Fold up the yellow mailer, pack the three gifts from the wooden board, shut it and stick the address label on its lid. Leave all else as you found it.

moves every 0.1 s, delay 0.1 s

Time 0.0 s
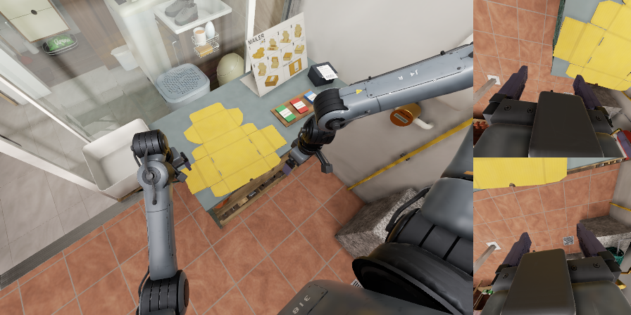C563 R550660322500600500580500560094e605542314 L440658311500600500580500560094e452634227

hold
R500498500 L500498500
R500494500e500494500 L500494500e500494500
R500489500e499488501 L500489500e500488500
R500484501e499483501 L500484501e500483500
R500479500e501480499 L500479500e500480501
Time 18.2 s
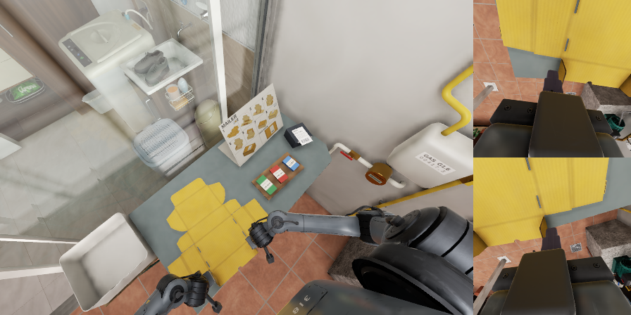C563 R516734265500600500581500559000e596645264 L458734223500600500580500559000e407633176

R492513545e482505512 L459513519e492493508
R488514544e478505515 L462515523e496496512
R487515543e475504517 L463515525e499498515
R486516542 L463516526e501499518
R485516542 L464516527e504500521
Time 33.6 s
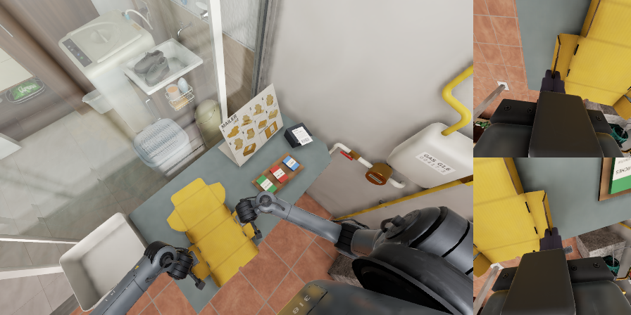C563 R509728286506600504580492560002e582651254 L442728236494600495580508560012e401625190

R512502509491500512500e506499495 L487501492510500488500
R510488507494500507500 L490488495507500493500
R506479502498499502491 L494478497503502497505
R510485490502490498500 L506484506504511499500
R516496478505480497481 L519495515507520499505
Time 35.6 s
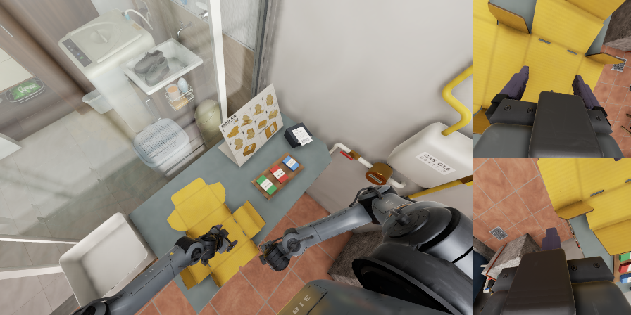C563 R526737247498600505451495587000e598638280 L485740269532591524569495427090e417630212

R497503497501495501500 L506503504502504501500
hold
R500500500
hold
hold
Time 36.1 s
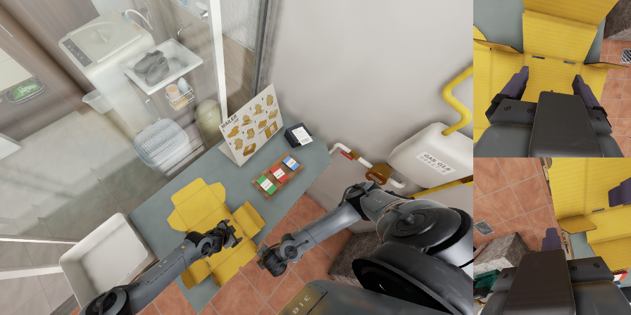C563 R524740245495600507440491580000e592639283 L491743273534591525560500420090e423631216

R501517501 L502515499
R501531502 L503527499500499500500
R501522501 L503523498e518508502
L500513500
L500507501500500500500
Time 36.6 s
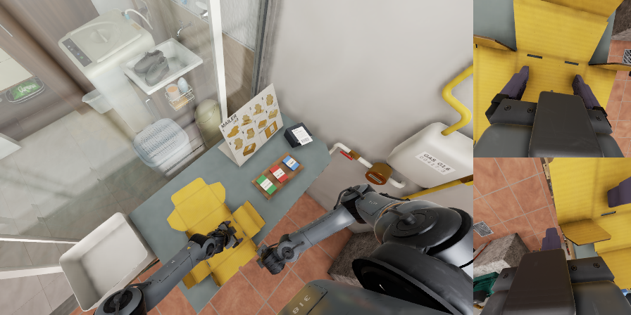C563 R524749246495600507440491580000e589642281 L491751272534591526560500420090e429635216

L500506499
R498500503 L500506499
R496500506 L500508499
R496500506
R498499503
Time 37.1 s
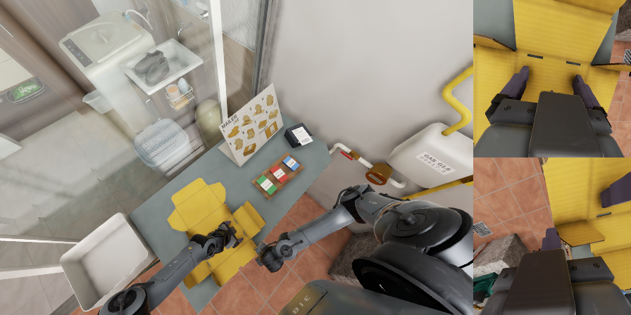C563 R523749247495600507440491580000e589642281 L491753272534590526560500420090e431635216

R498493504
R497487505
R496485507
R495484508
R493483510
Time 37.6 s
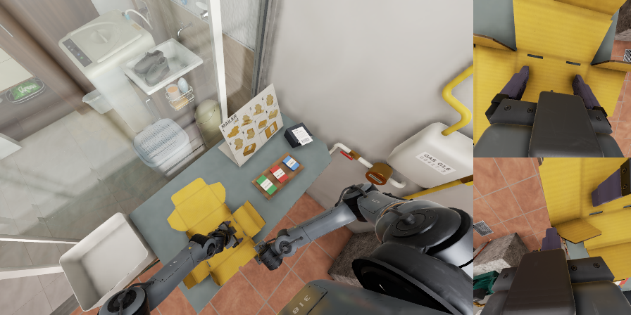C563 R521744249495600507440492580000e591641282 L491752273534590526560500420090e431635216

R490483513
R488485516500500500500
R486488517499500500500
R485491519499500499500
R484494521498500499500e491506496
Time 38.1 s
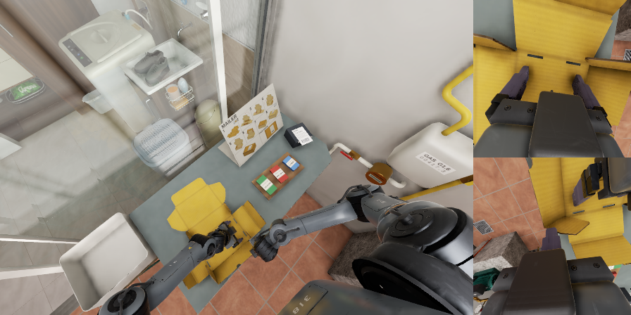C563 R517737255496600505440493579000e592640281 L491752273534591526560500420090e431635216

R485498521498501499500
R485501521499501499500
R488503517499500498500
R490505514498500498500
R492506512
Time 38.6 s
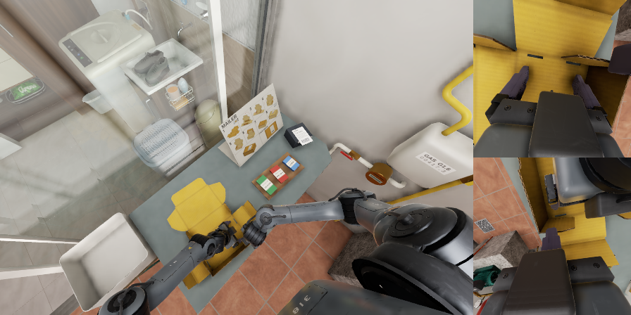C563 R509736265499600502440498580000e586644278 L491752272534591526560500420090e431635216

R496505507
R507499492501500501500
R518492478503500502500
R525491470504500502500
R522491472503500502500
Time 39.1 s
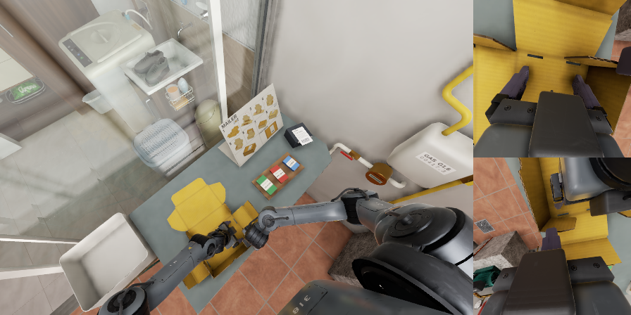C563 R511735263498600502440497580000e588643278 L491752272534591526560500420090e431635216

R507485493499500500500
R490480517496500497500
R480484531495500496500
R477493536496500497500e466516488
R473498539497500498500e460510503
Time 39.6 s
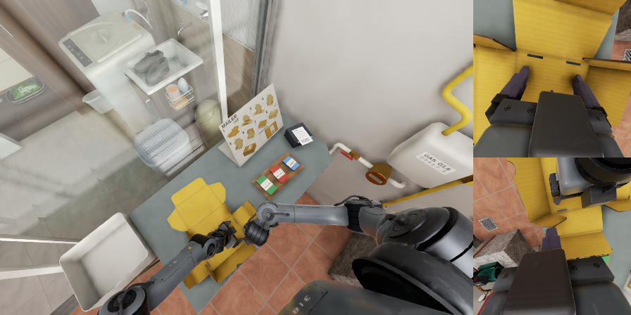C563 R510727266500600500440500580000e589645272 L491752273534590526560500420090e431635216

R471500540498500498500
R471502538498500498500
R471502538498500498500
R471502538499500498500
R471503538499500498500
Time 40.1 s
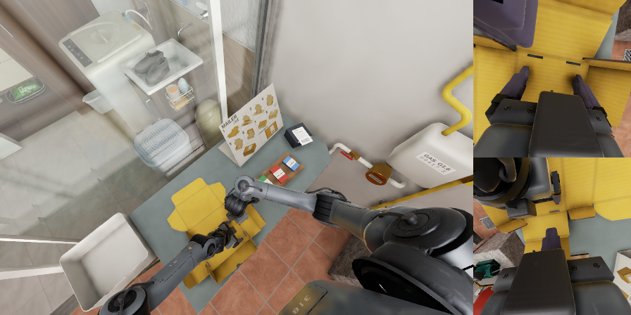C563 R495728286503600495440505580000e567648278 L491753272534590526560500420090e431635216

R471505538499500499500
R471508537499500499500
R473516533499500499500
R475525529
R485521519
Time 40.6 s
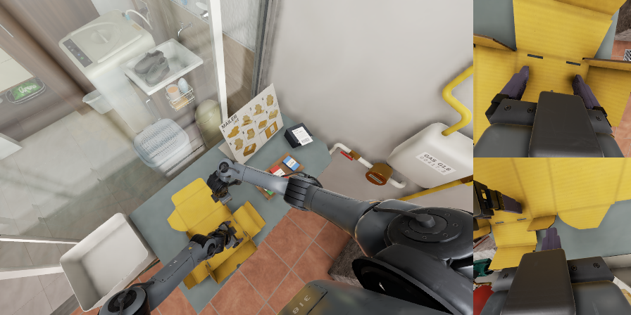C563 R477734308506600492440510579000e545641289 L491753272534590526560500420090e431635216

R495509508
hold
hold
hold
hold
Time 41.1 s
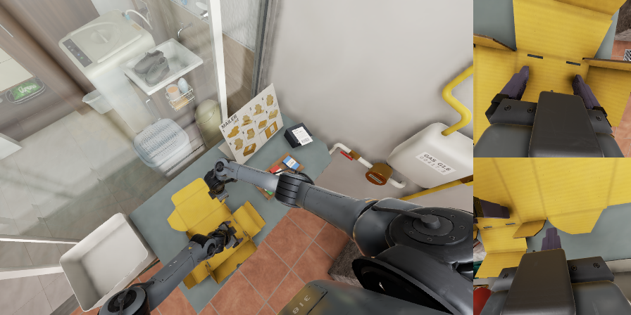C563 R474738311505600493440509579000e537638291 L491753272534591526560500420090e431635216

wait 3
R501500499
hold
hold
R502522498
R504541496500501500500
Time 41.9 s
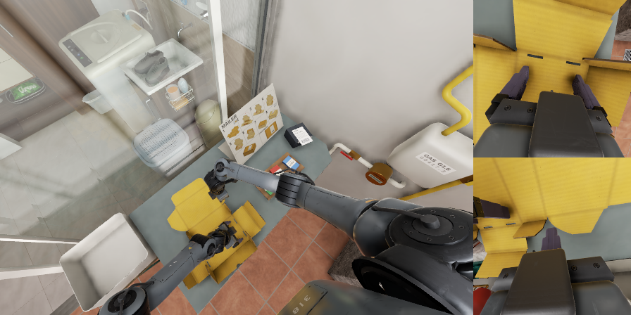C563 R475739311505600493440509579000e537638291 L491753272534591526560500420090e431635216

R506529494
R506509494
R506501495
R504499496
R504494496501500501500
